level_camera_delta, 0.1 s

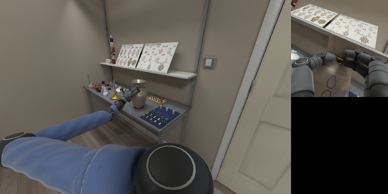R -93 313 971, 42 -27 87, 78 -38 -50, 21, tips 0 -23 159, 15 21 160, -15 21 160. Base. Head -72 22. Camera 1284, 0 38 92, 100 0 0

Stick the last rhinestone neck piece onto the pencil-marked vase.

R498501498500501500501t500500500i500500500m500499500 B500500500 E500500
